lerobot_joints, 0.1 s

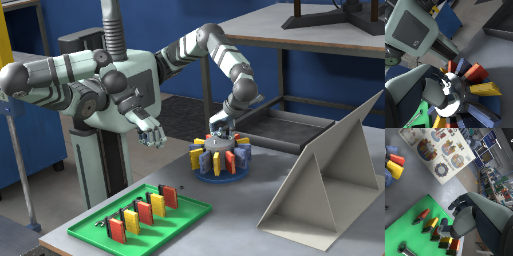R joints 161 60 49 132 71 -3 -22, 429 -274 181, 2 1 -100, 100 -3 2, 13, tips 14 21 90, 14 58 91, 5 36 62, -8 34 55. L joints 122 -9 28 62 -17 -95 -132, 461 5 102, 0 0 -100, 100 2 0, 3, tips 15 -29 91, 15 -53 92, 5 -36 62, -8 -33 56. Torso joints 596. Base. Camera 1416 -1276 784, -60 71 -37, 79 61 -9
{"right_j1.pos": 160.5, "right_j2.pos": 60.3, "right_j3.pos": 48.6, "right_j4.pos": 131.7, "right_j5.pos": 71.2, "right_j6.pos": -3.1, "right_j7.pos": -22.1, "right_grip.pos": 17, "right_thumb_x.pos": 13.9, "right_thumb_y.pos": 21.1, "right_thumb_z.pos": 90.3, "right_index_x.pos": 14.1, "right_index_y.pos": 58.0, "right_index_z.pos": 91.4, "right_middle_x.pos": 4.9, "right_middle_y.pos": 36.4, "right_middle_z.pos": 62.1, "right_ring_x.pos": -8.1, "right_ring_y.pos": 33.9, "right_ring_z.pos": 55.3, "left_j1.pos": 121.9, "left_j2.pos": -9.3, "left_j3.pos": 27.8, "left_j4.pos": 61.9, "left_j5.pos": -17.4, "left_j6.pos": -95.1, "left_j7.pos": -132.5, "left_grip.pos": 4, "left_thumb_x.pos": 15.0, "left_thumb_y.pos": -28.7, "left_thumb_z.pos": 90.9, "left_index_x.pos": 14.9, "left_index_y.pos": -53.0, "left_index_z.pos": 91.6, "left_middle_x.pos": 5.5, "left_middle_y.pos": -36.4, "left_middle_z.pos": 62.1, "left_ring_x.pos": -8.2, "left_ring_y.pos": -33.5, "left_ring_z.pos": 55.6, "t1.pos": 596.4, "forward.pos": 0.0, "left.pos": 0.0, "turn_left.pos": 0.0}

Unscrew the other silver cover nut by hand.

{"right_j1.pos": 160.5, "right_j2.pos": 60.4, "right_j3.pos": 48.5, "right_j4.pos": 131.7, "right_j5.pos": 71.2, "right_j6.pos": -3.1, "right_j7.pos": -22.2, "right_grip.pos": 17, "right_thumb_x.pos": 13.9, "right_thumb_y.pos": 21.1, "right_thumb_z.pos": 90.4, "right_index_x.pos": 13.9, "right_index_y.pos": 58.5, "right_index_z.pos": 91.9, "right_middle_x.pos": 4.8, "right_middle_y.pos": 36.6, "right_middle_z.pos": 61.9, "right_ring_x.pos": -8.1, "right_ring_y.pos": 33.9, "right_ring_z.pos": 55.3, "left_j1.pos": 124.0, "left_j2.pos": 1.0, "left_j3.pos": 34.3, "left_j4.pos": 72.3, "left_j5.pos": -7.6, "left_j6.pos": -80.0, "left_j7.pos": -116.9, "left_grip.pos": 0, "left_thumb_x.pos": 15.0, "left_thumb_y.pos": -32.7, "left_thumb_z.pos": 90.9, "left_index_x.pos": 14.6, "left_index_y.pos": -52.2, "left_index_z.pos": 91.3, "left_middle_x.pos": 5.5, "left_middle_y.pos": -36.4, "left_middle_z.pos": 62.2, "left_ring_x.pos": -8.2, "left_ring_y.pos": -33.5, "left_ring_z.pos": 54.9, "t1.pos": 596.4, "forward.pos": 0.1, "left.pos": 0.0, "turn_left.pos": 0.0}
